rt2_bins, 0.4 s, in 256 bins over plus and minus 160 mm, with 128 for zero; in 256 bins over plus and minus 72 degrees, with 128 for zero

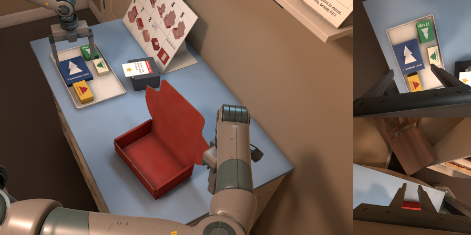R 594 -401 964, -9 -13 -99, -100 4 9, 39. L 605 396 867, 0 -1 -100, 93 -37 0, 128. Base. Camera 106 -643 1900, 47 42 -78, 74 -67 8

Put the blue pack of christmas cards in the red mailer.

0 128 128 128 128 128 128 176 129 144 114 128 128 137 0 128 128 128
